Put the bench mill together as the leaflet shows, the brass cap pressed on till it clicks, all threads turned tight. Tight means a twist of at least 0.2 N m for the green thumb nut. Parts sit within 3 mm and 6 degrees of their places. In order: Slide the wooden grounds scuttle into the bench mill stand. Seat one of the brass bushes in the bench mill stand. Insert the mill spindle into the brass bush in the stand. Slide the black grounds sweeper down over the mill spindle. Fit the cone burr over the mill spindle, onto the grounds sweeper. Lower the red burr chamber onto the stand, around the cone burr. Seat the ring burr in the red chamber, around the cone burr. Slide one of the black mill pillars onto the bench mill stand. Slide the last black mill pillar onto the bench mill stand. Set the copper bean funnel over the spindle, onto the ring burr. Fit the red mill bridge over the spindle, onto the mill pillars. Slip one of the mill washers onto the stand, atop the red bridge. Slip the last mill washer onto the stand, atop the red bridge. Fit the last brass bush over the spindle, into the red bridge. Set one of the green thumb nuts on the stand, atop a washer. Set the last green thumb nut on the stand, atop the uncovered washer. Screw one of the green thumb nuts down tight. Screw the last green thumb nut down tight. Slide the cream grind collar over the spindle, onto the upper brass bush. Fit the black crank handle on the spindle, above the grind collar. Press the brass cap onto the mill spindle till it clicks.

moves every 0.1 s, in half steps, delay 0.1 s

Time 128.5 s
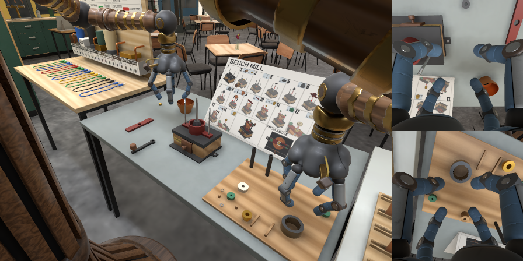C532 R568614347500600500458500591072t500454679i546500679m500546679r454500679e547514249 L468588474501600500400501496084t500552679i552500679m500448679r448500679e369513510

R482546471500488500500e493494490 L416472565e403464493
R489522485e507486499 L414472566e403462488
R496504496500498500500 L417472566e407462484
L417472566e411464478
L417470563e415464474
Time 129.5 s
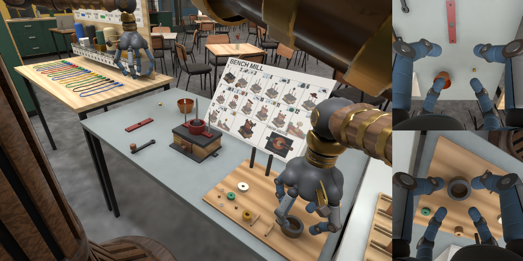C532 R565621343500600500453500588072t500454679i546500679m500546679r454500679e546513247 L426574508501600500400501495084t500552679i552500679m500448679r448500679e322496497

L491496505
hold
hold
hold
hold
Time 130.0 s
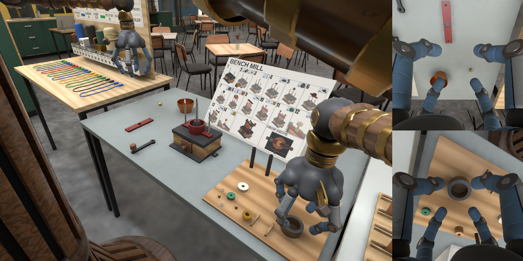C532 R565621343500600500453500588072t500454679i546500679m500546679r454500679e547513248 L425574509500600500400500495084t500552679i552500679m500448679r448500679e321495497

R496512504 Lt500505500i506500500m500494500r494500500
R494528508 Lt500511500i511500500m500489500r489500500
R495540507 Lt500514500i515500500m500485500r485500500
R499542501
R499534499
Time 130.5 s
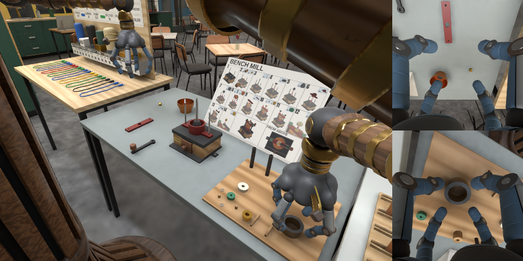C532 R565629345499600500453500588072t500454679i546500679m500546679r454500679e547518250 L425574509500600500400500495111t500565679i565500679m500435679r435500679e322495497

R499522499
R499510499
hold
R499500499
hold
Rt500503500i497500500m500498500r502500500
Rt500505500i495500500m500495500r505500500
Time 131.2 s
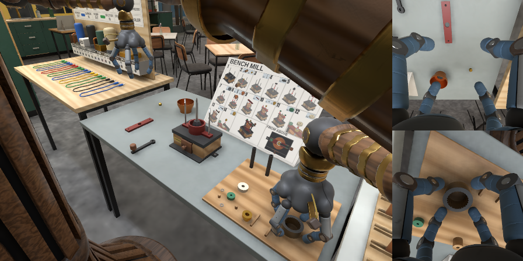C532 R565632345500600500453500588072t500454679i546500679m500546679r454500679e546520251 L425574509500600500400500495114t500567679i567500679m500433679r433500679e321495497

Rt500505500i495500500
Rt500505500i495500500m500495500r505500500
Rt500505500i495500500m500495500r505500500
Rt500505500i495500500m500495500r505500500
Rt500505500i495500500m500495500r505500500
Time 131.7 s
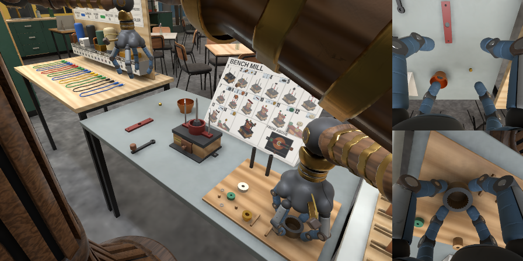C532 R565632345500600500453500588057t500462679i539500679m500539679r461500679e546520251 L425574509500600500400500495114t500567679i567500679m500433679r433500679e321495497

Rt500501500i495500500m500495500r505500500
Rt500499500i500500499m500499500r505500500
Rt500508497i489500496m500490496r510500496
Rt500517493i478500490m500479490r520500490
Rt500523490i469500485m500471485r528500485
Rt500521490
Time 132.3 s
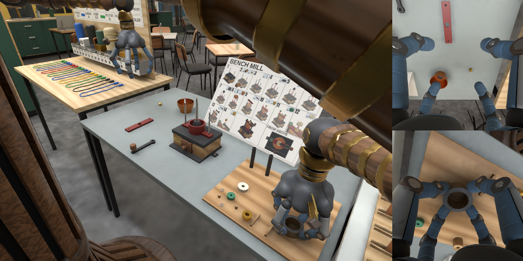C532 R565632345500600500453500588050t500466679i535500679m500535678r466500678e546520251 L425574509500600500400500495114t500567679i567500679m500433679r433500679e322495497

hold
hold
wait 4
R497474500
R494450505
R482440527501504499500
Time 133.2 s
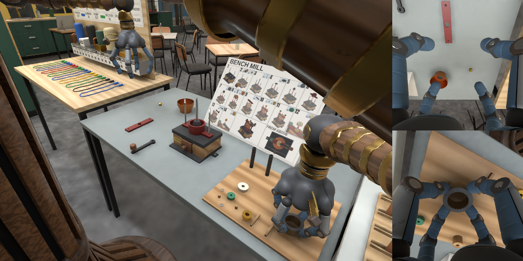C532 R564627345500600500453500588049t500466679i535501679m500535678r466500678e547517250 L425574508500600500400500495114t500567679i567500679m500433679r433500679e321495497

R465440553500506500500
R454444571500508500500
R450450577500510500500
R449454578500510500500
R449454578500508500500i472498486m501472486
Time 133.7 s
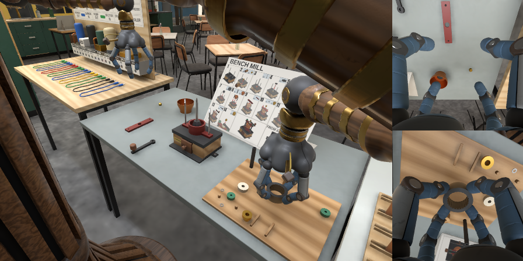C532 R553613364500600500460500592049t500466679i535501679m500535678r466500678e554522261 L425574509500600500400500495115t500567679i567500679m500433679r433500679e322495497

R449452578500508500500
R448452576500510500500
R449454575500510500500
R450454577501508501500
R450452577501508501500
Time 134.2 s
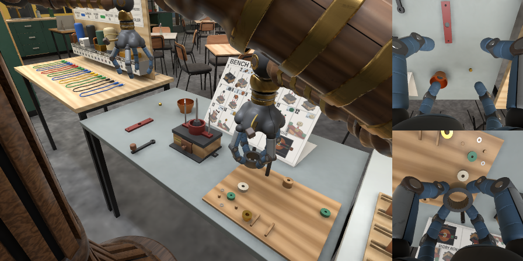C532 R539600385500600500468500595049t500466679i535500679m500535678r466500678e563530284 L425574509500600500400500495115t500567679i567500679m500433679r433500679e321495497

R449452575500510500500
R448454576500510500500e541490614
R450454577500508500500e545470619
R452454575501508499500e543454620
R449454575503510500500e532456619
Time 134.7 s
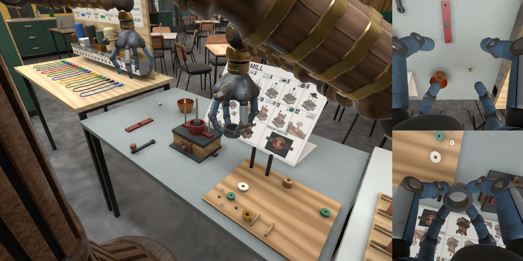C532 R525588407501600500477501597049t500466679i535500679m500535678r466500678e573527315 L425574509500600500400500495115t500567679i567500679m500433679r433500679e321495497

R450452577501508501500e529444622
R450452577501508501500e515454618
R450450577503510500500e498476612
R451452574501510501500e495462609 L500498497
R451452574501508501500e495444609
